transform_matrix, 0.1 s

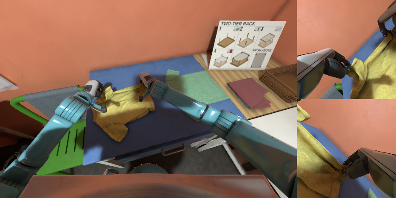R 611 33 826, 40 17 -90, 83 36 43, 0, tips 14 44 122, 22 53 125, 3 53 125. L 507 249 875, 43 3 -90, -90 -8 -43, 0, tips 18 -49 121, 24 -59 126, 4 -52 124. Base. Head 0 55. Camera 154 0 1315, 57 0 -82, 0 -100 0
right matrix: -0.394 0.830 0.396 0.611 0.919 0.356 0.170 0.033 0.000 0.430 -0.903 0.826; gripper: 0.000; thumb: 0.014 0.044 0.122; index: 0.022 0.053 0.125; middle: 0.003 0.053 0.125
left matrix: 0.083 -0.900 0.427 0.507 -0.997 -0.077 0.032 0.249 0.004 -0.429 -0.903 0.875; gripper: 0.000; thumb: 0.018 -0.049 0.121; index: 0.024 -0.059 0.126; middle: 0.004 -0.052 0.124
base: 0.000 0.000 0.000
head: -0.001 0.959

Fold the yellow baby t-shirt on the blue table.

right matrix: -0.394 0.806 0.442 0.605 0.919 0.344 0.193 0.030 0.004 0.482 -0.876 0.822; thumb: 0.020 0.071 0.108; index: 0.019 0.031 0.114; middle: 0.005 0.043 0.120
left matrix: 0.152 -0.865 0.478 0.479 -0.988 -0.135 0.072 0.236 0.002 -0.484 -0.875 0.864; thumb: 0.019 -0.072 0.108; index: 0.019 -0.034 0.115; middle: 0.004 -0.045 0.119
head: -0.002 0.958
